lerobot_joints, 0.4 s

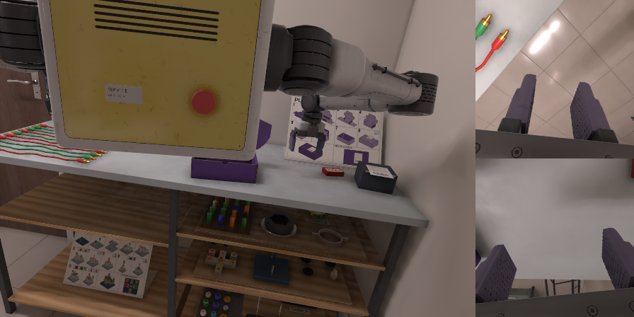R joints 71 70 -86 102 81 -78 32, 473 -430 119, 0 1 -100, 0 -100 -1, 94. L joints 94 80 -111 129 83 -67 -17, 372 344 161, 7 -16 -98, -92 -39 0, 40. Torso joints 488. Base. Camera -493 -80 415, 93 -10 -34, -7 -99 10
{"right_j1.pos": 70.7, "right_j2.pos": 69.9, "right_j3.pos": -85.8, "right_j4.pos": 101.5, "right_j5.pos": 81.1, "right_j6.pos": -77.7, "right_j7.pos": 32.1, "right_grip.pos": 100, "left_j1.pos": 93.8, "left_j2.pos": 79.5, "left_j3.pos": -110.5, "left_j4.pos": 129.3, "left_j5.pos": 82.8, "left_j6.pos": -66.9, "left_j7.pos": -17.2, "left_grip.pos": 43, "t1.pos": 488.1, "forward.pos": 0.0, "left.pos": 0.0, "turn_left.pos": 0.0}

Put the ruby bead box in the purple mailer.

{"right_j1.pos": 71.2, "right_j2.pos": 70.9, "right_j3.pos": -86.5, "right_j4.pos": 85.6, "right_j5.pos": 84.9, "right_j6.pos": -75.3, "right_j7.pos": 13.3, "right_grip.pos": 100, "left_j1.pos": 93.9, "left_j2.pos": 79.5, "left_j3.pos": -110.5, "left_j4.pos": 129.3, "left_j5.pos": 82.9, "left_j6.pos": -67.0, "left_j7.pos": -17.2, "left_grip.pos": 43, "t1.pos": 487.4, "forward.pos": -0.2, "left.pos": 0.0, "turn_left.pos": 0.0}
